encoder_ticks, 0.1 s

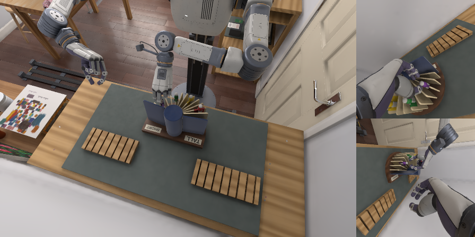R joints 92 71 -85 95 131 -57 -108, 585 -297 1150, 66 20 -73, -29 96 0, 15, tips 15 32 124, 24 62 125, 6 62 126, -10 40 66, -22 39 59. L joints 83 9 -86 103 44 -99 94, 520 -68 1048, 5 1 -100, -100 -8 -5, 22, tips 15 -28 124, 23 -66 125, 6 -65 125, -10 -41 65, -22 -40 58. Torso joints 756. Base. Camera 910 128 1678, -43 -13 -89, -27 96 -1
3098,2859,1081,3124,3534,1397,819,15,15,32,124,24,62,125,6,62,126,-10,40,66,-22,39,59,2995,2147,1066,3218,2554,924,3115,22,15,-28,124,23,-66,125,6,-65,125,-10,-41,65,-22,-40,58,756,0,0,2048

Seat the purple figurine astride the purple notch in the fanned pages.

3099,2858,1080,3126,3532,1397,822,16,15,31,124,24,62,125,6,63,126,-10,40,66,-21,39,59,3021,2185,1076,3278,2563,927,3064,36,15,-21,124,23,-73,125,6,-72,126,-10,-41,66,-22,-40,59,756,0,0,2048
